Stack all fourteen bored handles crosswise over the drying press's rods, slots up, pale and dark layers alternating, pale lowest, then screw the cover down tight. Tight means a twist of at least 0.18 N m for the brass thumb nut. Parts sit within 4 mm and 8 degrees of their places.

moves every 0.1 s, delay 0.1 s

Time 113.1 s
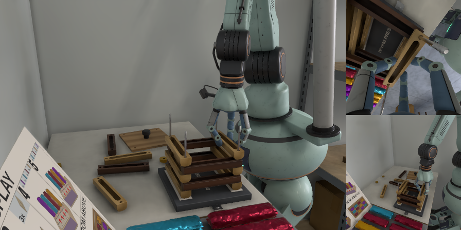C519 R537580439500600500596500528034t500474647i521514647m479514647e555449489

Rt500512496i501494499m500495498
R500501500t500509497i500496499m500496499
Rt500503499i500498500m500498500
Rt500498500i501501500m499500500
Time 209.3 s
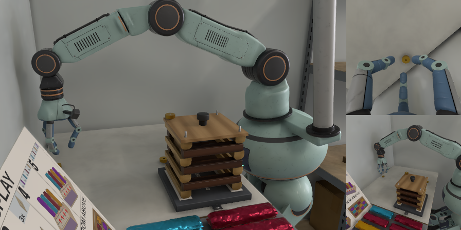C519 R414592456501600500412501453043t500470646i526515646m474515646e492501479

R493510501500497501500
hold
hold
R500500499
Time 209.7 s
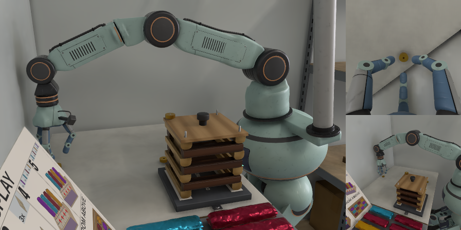C519 R409597457501600500415501447043t500470646i526515646m474515646e489509479

hold
hold
R500508500
R500515500500501500500
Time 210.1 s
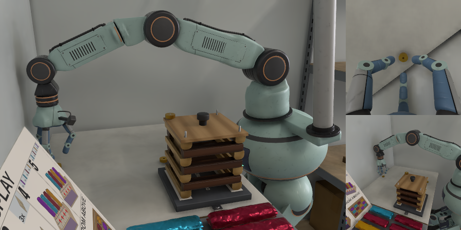C519 R409597457500600500415500447043t500470646i526515646m474515646e489509479

R500519500
R500520500500501500500
R500516500
R500511500500501500500
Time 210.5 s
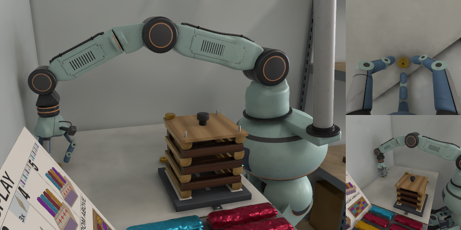C519 R409606457500600500415501448043t500470646i526515646m474515646e488513479

hold
hold
R500500500
hold
Rt500509500i493496501m507496501
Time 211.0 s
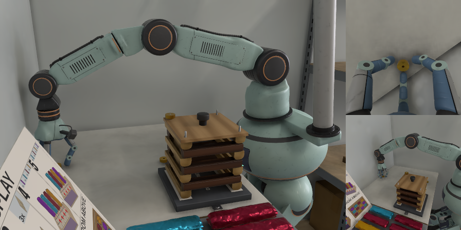C519 R409608457500600500414500449043t500470646i526515646m474515646e487515479

Rt500511501i494497502m506496502
Rt500511500i493497501m507496501
Rt500506500i492496499m508495499
Ri494497499m509495499
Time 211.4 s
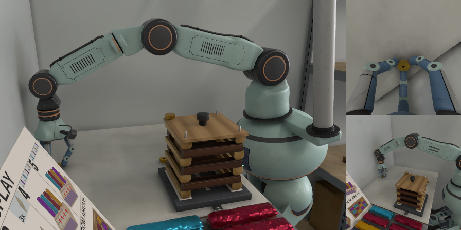C519 R409608457500600500414500449027t500481647i520512648m480512648e487515479

Rm509495498
Rt500502500i494496499m510494498
Rt500504499i490495497m511493495
Rt500506498i487495495m512493494
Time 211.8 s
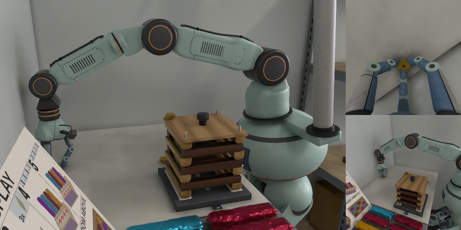C519 R409608457500600500414500449023t500481647i519510648m484509648e487515479

Rt500507497i485495493m510495494
Rt500509496i484496493m509496495
Rt500510495i484497493m508498495
hold
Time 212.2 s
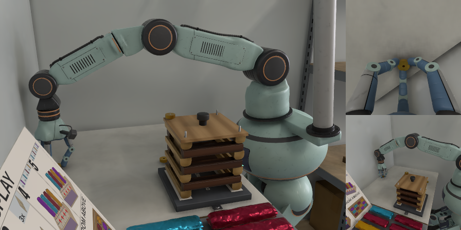C519 R409608457500600500414500448021t500482647i516510648m483509648e487515479

R500498500
R500486500
R500472500500498501500
R503459499500487500500
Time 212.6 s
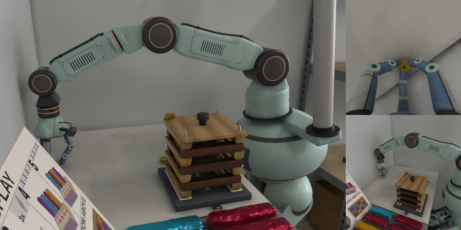C519 R409605457500600500414500449022t500484646i515513647m481510647e488513479

R508452497500476500500
R517452495500469500500
R527457493500466499500
R535464490500465499500
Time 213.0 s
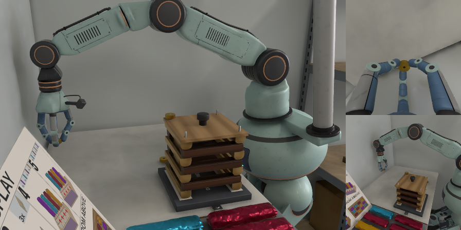C519 R415584455499600500439500421022t500484646i515513647m481510647e493499479

R541472488500465499500
R546478488500465499500
R549482487500465499500
R548485487500466499500
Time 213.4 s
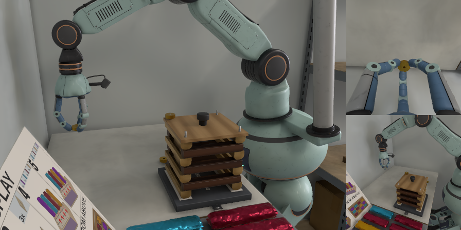C519 R430574451500600500481500402022t500484646i515513647m481510647e507480479

R549487487500465499500
R548487487500466499500
R549486487500466499500
R549486487500465499500
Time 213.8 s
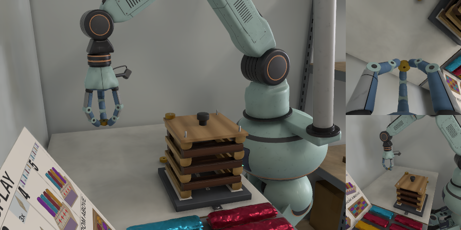C519 R454567445499600500538501408022t500484646i515513647m481510647e521466480

R549487487500465499500
R548487487500466499500
R548487487500465499500
R549486486500465499500
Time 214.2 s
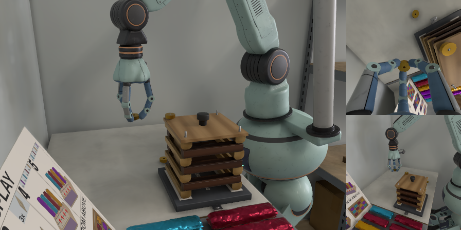C519 R476561440499600500580501439022t500484646i515513647m481510647e536457483

R549486487500466499500
R548487487500466499500
R548487487500465498500
R548487487500466498500
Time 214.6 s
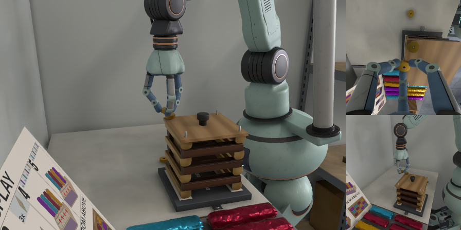C519 R495556435499600501598501481022t500484646i515513647m481510647e549451488

R549486486499465499500
R548487486499466499500
R548487486500466499500
R548488486500465499500
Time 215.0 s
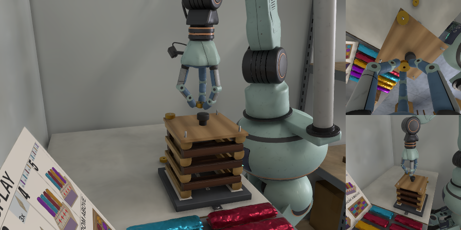C519 R516550430499600500595501533022t500484646i515513647m481510647e558448495

R549491486500465499500
R545504488500466498500
R538517489500468498500
R523523492500475499500
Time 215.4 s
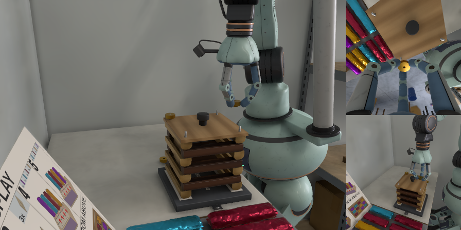C519 R539549424499600500560500580022t500484646i515513647m481510647e561447499

R509521496500483499500
R502513499500491499500
hold
R500500500
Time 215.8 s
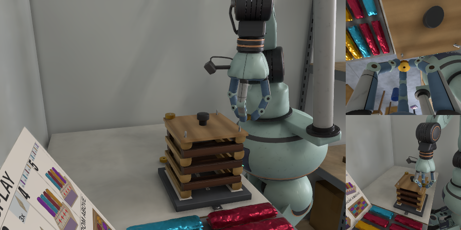C519 R543556423500600501541499591022t500484646i515513647m481510647e559447494

hold
hold
R496502499499500500500
R493504498
R492504498
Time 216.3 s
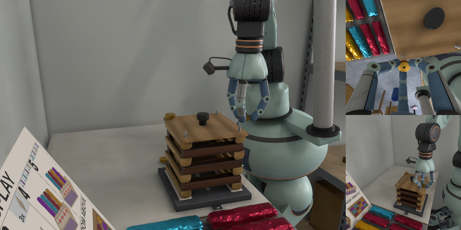C519 R542557423500600500541500591022t500484646i515513647m481510647e559448494

R494504498
R497503498
R499503499
R500504500
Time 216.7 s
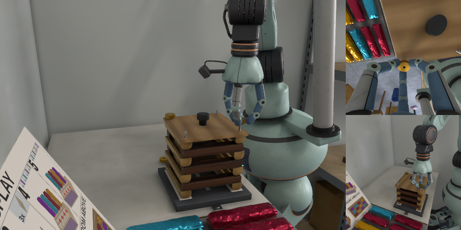C519 R540559422500600500541500591022t500484646i515513647m481510647e558448492

R500505501
R500507500
R500508500
R500507500
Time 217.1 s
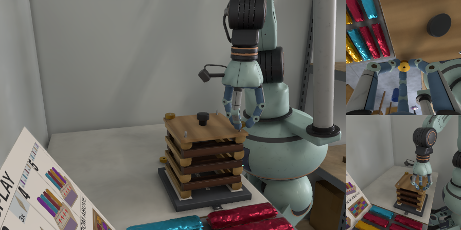C519 R540561422500600500541500591022t500484646i515513647m481510647e558448491

R500504500
R500502501
hold
hold
R500502501500523500500
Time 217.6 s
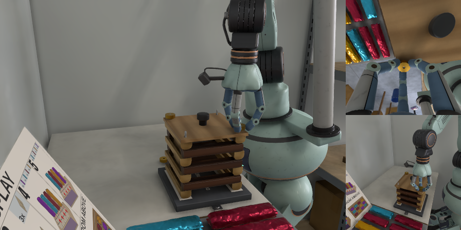C519 R540562422500600500541500591022t500484646i514513647m481509647e557448490

R500502501500546500500
R500501502500555500500
R500501502500557500500
R500502502500557500500
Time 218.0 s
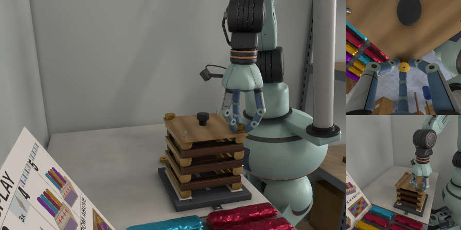C519 R540562422500600499588500548022t500484646i514513647m481510647e558448490

R501502502500556500500
R501501501501557500500
R501501501501557500500
R501502501500557500500
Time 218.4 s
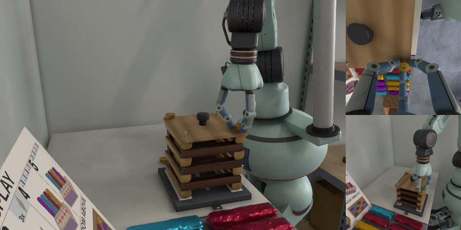C519 R540563423500600499595500468022t500484646i514513647m481510647e558448491

R501501501500557500500
R501501501500557500500
R501502500501556500500
R501501500501556500500
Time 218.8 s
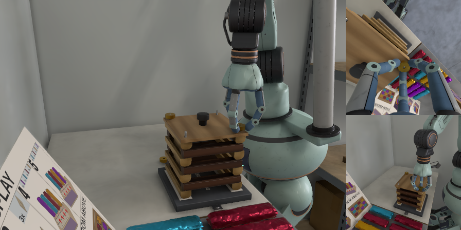C519 R540563423500600499539499408022t500484646i514513647m481510647e558448491

R501501500500556500500
R501501500500556500500
R501501499500556500500
R501501499500556500500
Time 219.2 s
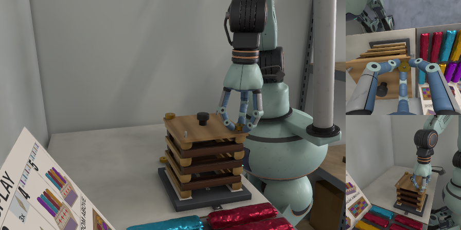C519 R541563423500600499458499409022t500484646i515513647m481510647e558448491

R501501499500557500500
R500501499500557500500
R500501499500557500500
R500501499500557500500
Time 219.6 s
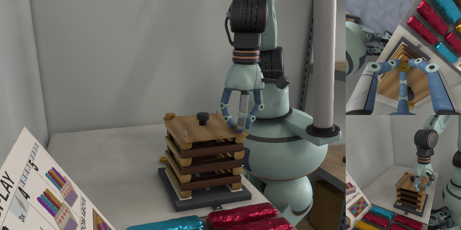C519 R541563422499600499404499471022t500484646i515513647m482510647e558448491

R499501499500556500500
R499501499500557500500
R499501500500556500500
R499501500500555500500
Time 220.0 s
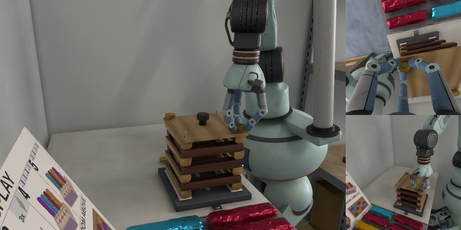C519 R541563422499600499414500552022t500484646i515512647m482510647e558448490

R499501500500556500500
R499501500500557500500
R499501501500552500500
R499501501500534500500
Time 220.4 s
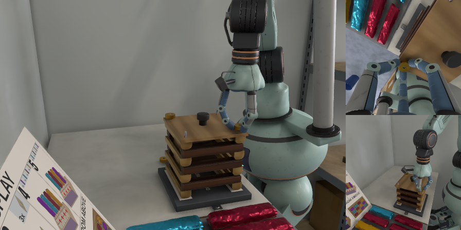C519 R540563422499600499479500598022t500484646i515512647m482510647e557448490

R500501501500513500500
hold
hold
R500501502t500499501i500497500m503499500
R501501503500496500500t500500501i500499500m501500500
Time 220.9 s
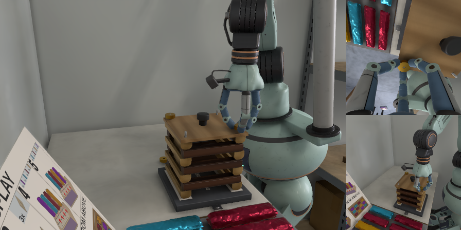C519 R540563422499600499500501600022t500484646i515512647m482510647e558448490

R501501502500478500500t500499500i501501500m499501500
R500501501500459499500t500499499i502503500m497502500
R500501501500450499500t500498499i503503500m496503500
R500500501500448500500t500498499m498501500
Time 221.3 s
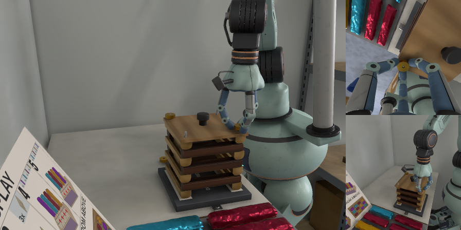C519 R540563422500600499469501595026t500480647i516513647m481510647e558448490

R500500500500448500500i503501500m499501500
R500500500500448500500t500500499i503500500
R500500500500448500500
R500500500500447500500i502500500
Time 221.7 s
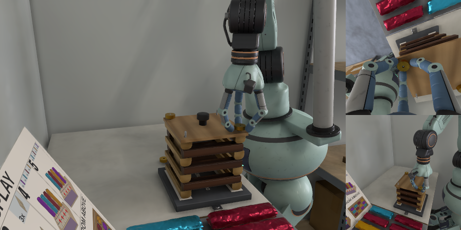C519 R540563422500600499416500554031t500478646i518515647m478512647e558448490

R500500500500448500500i500501500
R500500500500448500500i499500500
R500500500500449500500i501500500
R500500499500448499500t500499501i501498500
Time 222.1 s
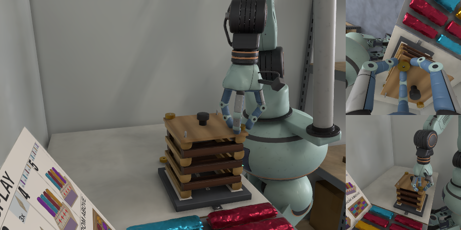C519 R540563422499600499405499469031t500478646i520515647m478512647e558448490

R500500499500449499500t500498501i501498500m501500500
R500500500500449500500i501498500
R500500501500449500500m501500499
R500500500500448500500t500499500
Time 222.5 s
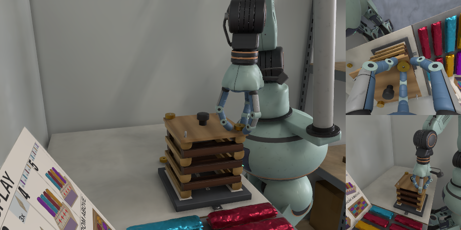C519 R540563422500600499454499411032t500477646i521514647m479512647e558448490

R500500500500447500500i500499499
R500500500500447500500
R500500500500448500500
R500500500500449500500
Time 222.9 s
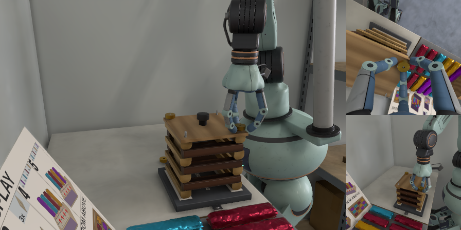C519 R541563422500600499531499405032t500476646i521512646m480512646e558448490

R500500500500448500500
R500500500500448500500
R500500500500448500500
R500500500500448500500
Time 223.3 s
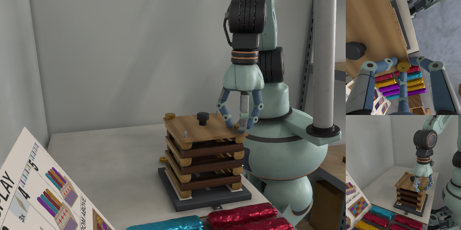C519 R540563422500600499588500453032t500476646i521512646m479512646e558448490

R500500500500448500500
R500500500500449500500
R500500500500448500500
R500500500500448500500
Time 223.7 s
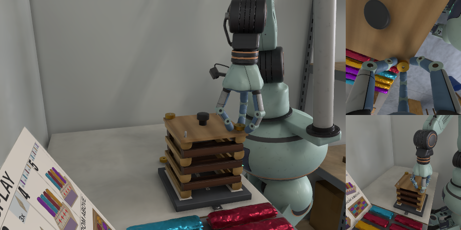C519 R540563422500600500596500529032t500476646i521512646m479512646e558448490

R500500500500447500500
R500500500500451500500
R500500500500470500500
hold
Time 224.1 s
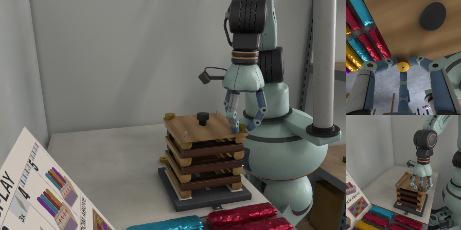C519 R540563422499600500549501587032t500476646i521512646m479512646e558448490

hold
hold
Rt500505500i497498500m504498500
R500500499
hold
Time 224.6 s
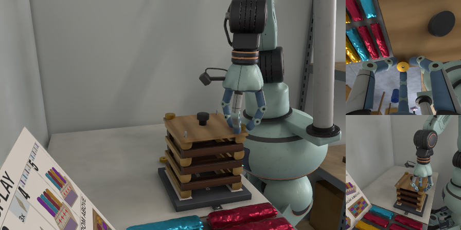C519 R540563422499600500541501591032t500476646i521512646m479512646e558448490

R500500500500504500500t500499500i497498500m504498500
R500500500500524500500t500499500i496498500m499500500
R500500500500544500500i499500500m499500500
R500500500500554500500t500510496i490495495m510493494
